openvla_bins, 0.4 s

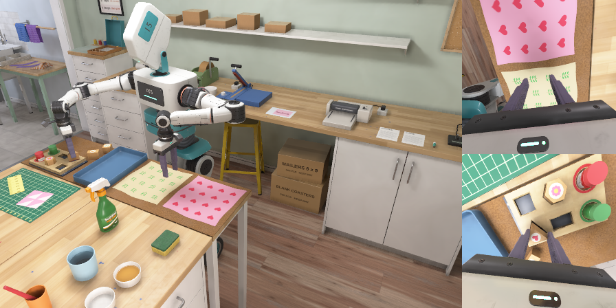R -828 -4 1825, 2 87 50, -52 -42 74, 45. L -276 77 1591, 2 86 50, -50 44 -74, 57. Base. Camera 1837, -2 -86 -50

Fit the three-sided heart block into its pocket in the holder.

128 134 131 128 128 128 70 128 128 128 128 128 128 114 128 128 128
